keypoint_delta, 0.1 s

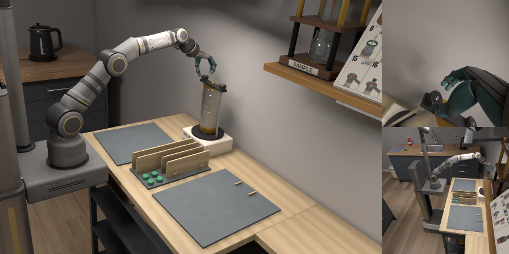R 103 478 1536, 19 98 7, 91 -21 37, 42, tips 13 12 104, 20 66 105, 5 66 106. Base. Camera 1663, 4 44 90, 100 -8 0

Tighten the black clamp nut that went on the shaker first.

R510483485497502495495500518t500500500i500500500m500500500 B500500500
